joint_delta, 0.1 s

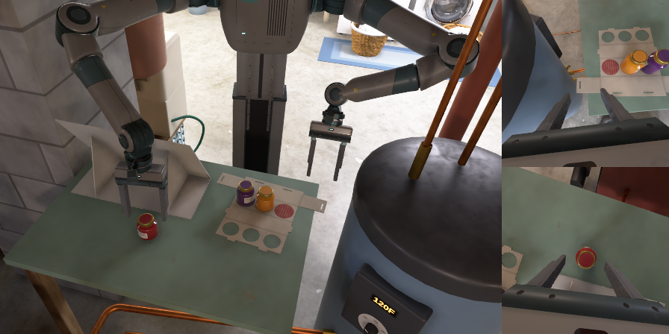R joints 92 40 -123 88 -95 53 55, 677 -311 80, 14 -1 -99, -7 -100 0, 96. L joints 83 48 -126 137 24 -69 -80, 480 213 92, 46 -9 -88, -18 -98 1, 74. Torso joints 910. Base. Camera 1425 -9 951, -75 -1 -67, -4 100 3

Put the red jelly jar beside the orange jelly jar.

R462485502462488474492500 L500500500501499499500500 B500500500
